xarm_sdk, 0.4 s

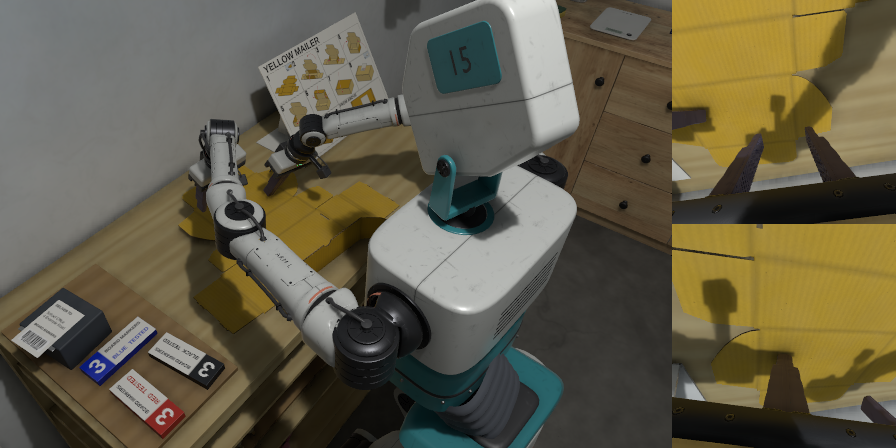R 682 -116 19, 46 19 -87, -1 98 21, 0. L 705 41 79, 36 -4 -93, -1 100 -4, 66. Base. Camera -229 599 1025, 49 -52 -70, -73 -69 0
right.set_servo_cartesian([681.9, -116.0, 19.0, 166.1, 26.9, 174.3])
right.set_gripper_position(0)
left.set_servo_cartesian([705.0, 41.0, 79.3, -177.4, 21.1, -178.5])
left.set_gripper_position(436)
base.move(0.0, 0.0, 0.0)

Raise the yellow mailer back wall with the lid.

right.set_servo_cartesian([681.8, -117.3, 10.0, 166.4, 26.4, 174.4])
left.set_servo_cartesian([719.3, 98.1, 68.6, -168.7, 22.8, -175.9])
